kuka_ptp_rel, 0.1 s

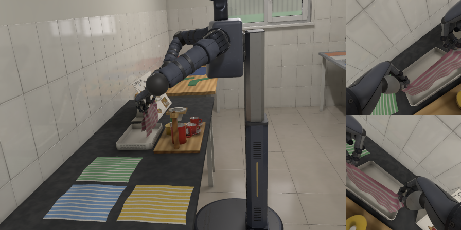R joints 87 41 -118 122 29 -60 98, 472 -105 198, -1 8 -100, 99 14 1, 0, tips 20 48 121, 27 58 126, 4 48 122, -10 43 56, -22 42 51. L joints 61 41 -89 122 25 -75 85, 468 83 200, 1 -10 -100, -100 8 -2, 0, tips 13 -43 125, 25 -48 125, 6 -53 126, -10 -42 56, -22 -42 51. Torso joints 843. Base. Camera -17 1705 706, 19 -93 -31, -98 -17 -8

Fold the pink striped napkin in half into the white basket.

R: PTP_REL {A1 -0.24, A2 -0.11, A3 0.00, A4 -0.05, A5 -0.26, A6 -0.08, A7 0.15}
L: PTP_REL {A1 -0.22, A2 0.03, A3 -0.09, A4 -0.09, A5 -0.28, A6 0.17, A7 0.05}
